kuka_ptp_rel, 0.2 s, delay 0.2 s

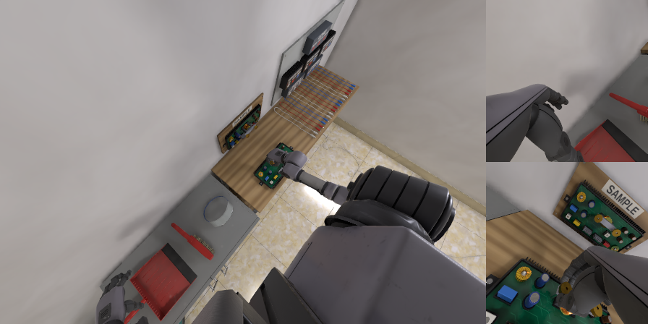R joints -27 23 93 18 -29 8, 299 -415 899, -1 1 -100, 100 -5 -1, 16, tips 15 30 124, 22 61 125, 5 62 126, -12 41 57, -27 39 53. L joints -35 46 131 16 -51 25, 345 373 1115, 6 7 -100, -98 17 -4, 96, tips 15 12 123, 26 -105 124, 5 -106 125, -16 -106 122, -40 -102 103. Torso joints 718. Base. Camera 197 -42 1805, 24 -27 -93, -75 -66 0

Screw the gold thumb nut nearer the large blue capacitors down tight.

R: PTP_REL {A1 2.87, A2 -4.84, A3 -2.13, A4 -15.34, A5 -11.39, A6 24.87}
R: GRIP(1.2)
R: SET_little({little_x -0.2, little_y 0.9, little_z -0.9})
L: PTP_REL {A1 -0.06, A2 0.02, A3 0.02, A4 -0.03, A5 0.03, A6 0.05}
